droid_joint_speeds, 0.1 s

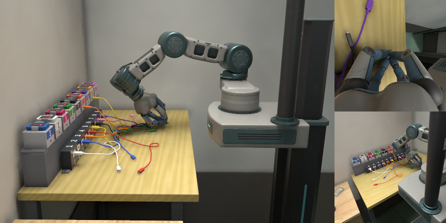R joints 89 -105 69 66 74 81 169, 354 -194 34, -61 -33 -72, -66 71 23, 6, tips 0 -19 157, 11 0 158, 0 6 158, -13 0 155. Torso joints 594. Base. Camera 267 1257 479, 5 -96 -27, -100 -5 0

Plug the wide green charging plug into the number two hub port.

[-0.01, 0.02, -0.23, 0.22, 0.10, 0.00, -0.11, 1.00, 0.000, 0.000, 0.000, 0.000, 0.000, 0.000, 0.000, 0.000, 0.000, 0.000, 0.000, 0.000, 0.000, 0.000, 0.000, 0.00]
